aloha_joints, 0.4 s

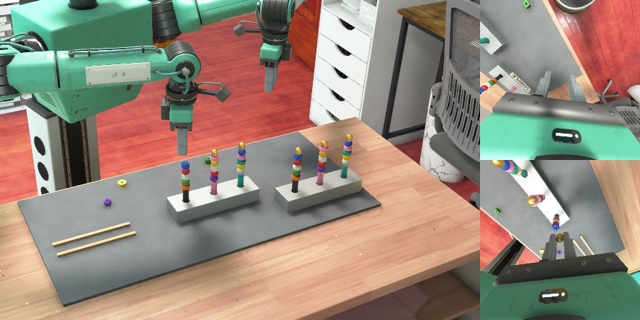R joints 117 30 -103 92 112 -90 -167, 599 -117 200, 1 0 -100, 73 -68 1, 15. L joints 114 53 -93 110 -71 99 -91, 519 256 206, 0 -1 -100, -51 86 -1, 36. Torso joints 676. Camera 1614 -985 1035, -58 60 -54, 70 71 4
[1.986, 0.919, -1.632, 1.916, -1.237, 1.727, -1.586, 0.33, 2.037, 0.516, -1.795, 1.612, 1.961, -1.565, -2.912, 0.13, 0.676]

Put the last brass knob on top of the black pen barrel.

[1.987, 0.920, -1.631, 1.916, -1.236, 1.728, -1.586, 0.33, 2.040, 0.497, -1.790, 1.607, 1.973, -1.562, -2.934, 0.11, 0.675]
